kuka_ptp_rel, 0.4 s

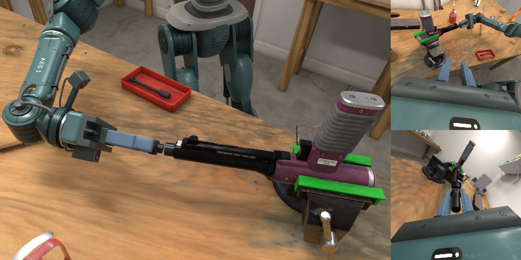R joints 29 57 -18 46 -31 77 -152, 539 -481 130, 65 76 -4, 48 -36 80, 22. L joints 75 21 -45 80 -80 77 -35, 538 -12 320, 5 -84 -54, -100 -5 -1, 24. Torso joints 461. Base. Camera 869 -603 514, -60 39 -70, 49 87 6

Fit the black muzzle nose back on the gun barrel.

R: PTP_REL {A1 -0.20, A2 0.05, A3 0.08, A4 0.57, A5 0.02, A6 -0.41, A7 0.18}
R: GRIP(0.0)
